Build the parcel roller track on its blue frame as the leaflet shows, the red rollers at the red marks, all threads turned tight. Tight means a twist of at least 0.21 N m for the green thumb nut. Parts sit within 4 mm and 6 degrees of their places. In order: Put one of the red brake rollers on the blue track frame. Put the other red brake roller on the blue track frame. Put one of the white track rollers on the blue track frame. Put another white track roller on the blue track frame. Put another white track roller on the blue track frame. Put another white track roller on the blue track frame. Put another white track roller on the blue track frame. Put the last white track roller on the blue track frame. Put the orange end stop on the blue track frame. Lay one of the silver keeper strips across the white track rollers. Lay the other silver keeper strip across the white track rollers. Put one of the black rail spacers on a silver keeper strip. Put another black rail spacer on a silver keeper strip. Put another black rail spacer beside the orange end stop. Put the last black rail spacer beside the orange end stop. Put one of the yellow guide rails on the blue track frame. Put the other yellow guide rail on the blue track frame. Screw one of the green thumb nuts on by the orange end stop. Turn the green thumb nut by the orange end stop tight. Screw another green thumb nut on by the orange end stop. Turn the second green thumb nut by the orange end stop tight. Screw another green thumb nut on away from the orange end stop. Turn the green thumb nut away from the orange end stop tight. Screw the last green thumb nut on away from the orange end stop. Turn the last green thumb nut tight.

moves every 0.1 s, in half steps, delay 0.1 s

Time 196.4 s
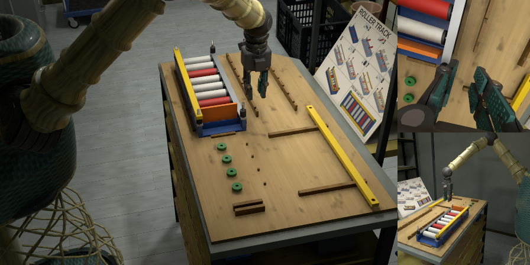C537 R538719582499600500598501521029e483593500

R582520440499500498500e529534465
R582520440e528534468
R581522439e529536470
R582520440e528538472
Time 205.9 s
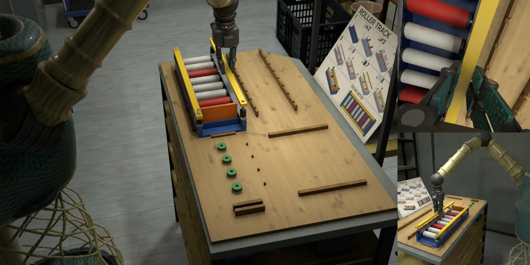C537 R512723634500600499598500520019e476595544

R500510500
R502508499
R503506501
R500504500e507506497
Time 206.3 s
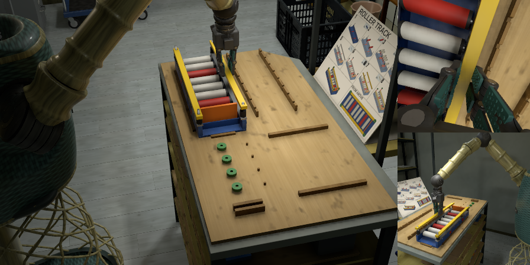C537 R513725634500600500598500521019e476595544

R495502498e504504499
R496504500e501502502
R500504500e500502506
R501504502e501504504
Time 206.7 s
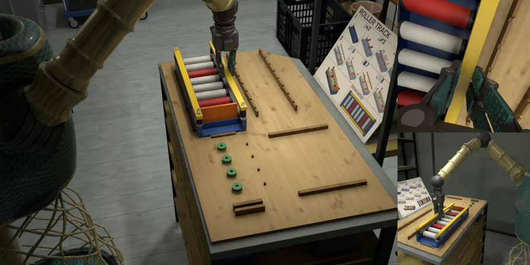C537 R512726634500600499598500521019e477596544

R500506500e501504504
R500506500e501502504
R500506500e501502504
Re501502502
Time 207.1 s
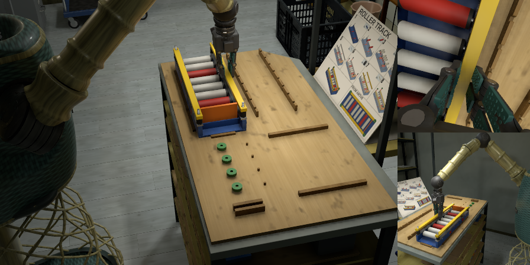C537 R512727634500600499598500520019e478597545

hold
hold
hold
R498500501500500500510
R500498500500500500508
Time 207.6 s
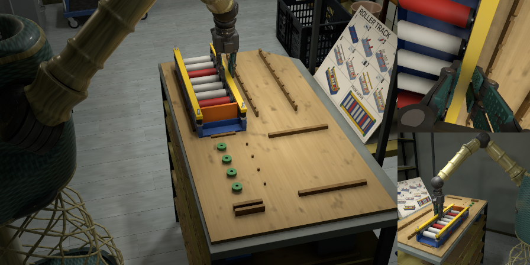C537 R512728634500600499598500520019e478597545

R500488500
R499478498
R498464494
R499454485500498500510
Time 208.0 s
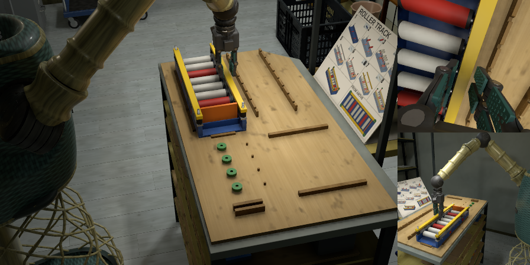C537 R512725634500600499598500520029e476595543

R498456462
R494464436500496500500
R492476413498494501500
R492486400498494501500
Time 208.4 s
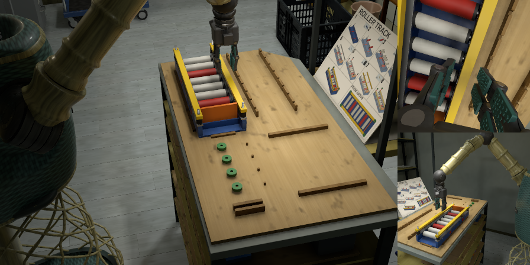C537 R512716624501600500597499523039e474588530

R491496394500492500500
R491502394500492500500
R493508393498494501500
R491514394498494501500e497492415
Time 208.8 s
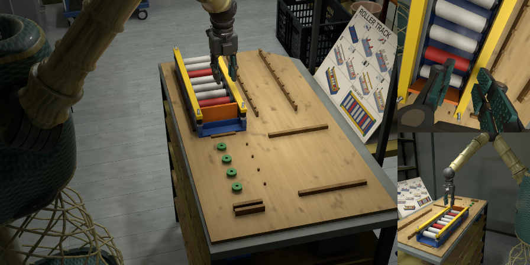C537 R510715601501600500596499528039e472583512

R490518397498492501500
R492522396498492501500
R493528398498494501500
R492534400498494501500
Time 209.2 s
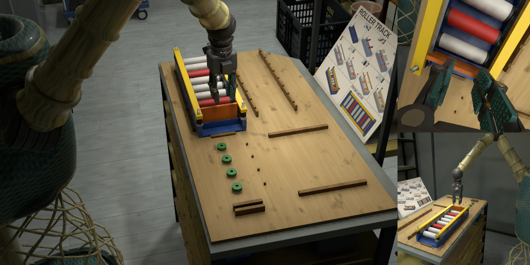C537 R508720578500600500594500533039e471582494

R491544405498494501500
R494552412498494501500e505512453
R496556433497496499500e514516475
R495556455e516514498
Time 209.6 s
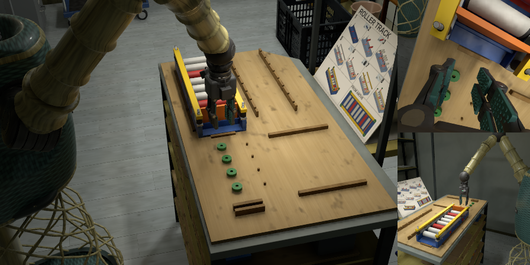C537 R506730558500600499593500537039e472585483

R498544477498498501500e515510511
R499526492e509506513
R499512498e506502510
Re501500504
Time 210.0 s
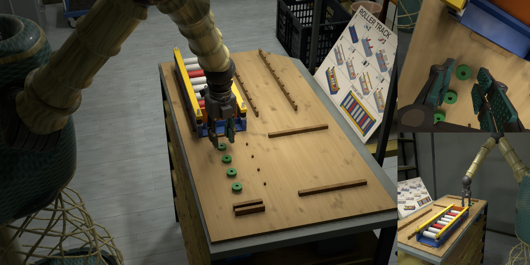C537 R506738554500600499592501538039e475587485

hold
hold
hold
hold
R500510500499500498500
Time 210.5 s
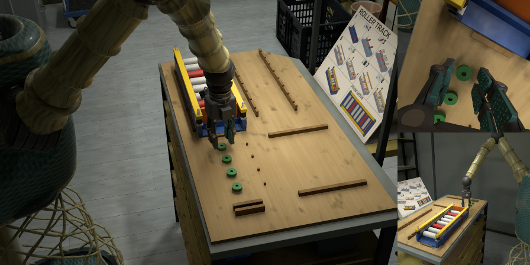C537 R506738554500600498592501538039e475587486

R498522501
R499528503
R501524502
R500514500
